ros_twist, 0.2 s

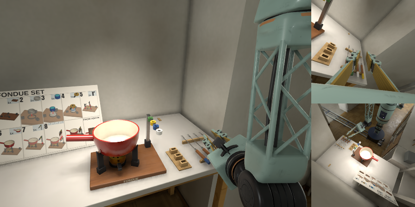R 914 -211 854, 90 -37 -22, -18 -78 59, 27. Camera 462 223 1200, 87 -36 -34, -37 -93 3

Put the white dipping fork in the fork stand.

twist: {linear: {x: -0.034, y: -0.140, z: -0.037}, angular: {x: 0.83, y: -0.32, z: 0.36}}
gripper: {position: 0.024}
